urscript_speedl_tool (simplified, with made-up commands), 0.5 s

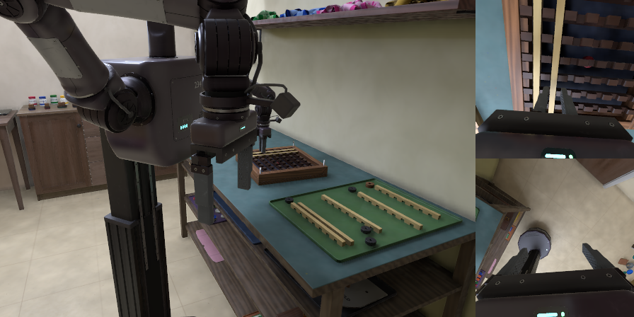R -16 219 446, 0 100 0, -44 0 -90, 110. L 124 526 1608, 0 100 0, 30 0 -95, 23. Base. Camera 608, 0 34 94, 100 0 0

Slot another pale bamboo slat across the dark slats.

right: speedl(in_tool([0.001, 0.001, 0.000, 0.00, 0.00, 0.00]), a=5)
right: rq_move(0)
left: speedl(in_tool([0.038, 0.201, -0.045, 0.01, 0.00, 0.43]), a=5)
left: rq_move(213)
set_base([0.000, 0.000, 0.000])
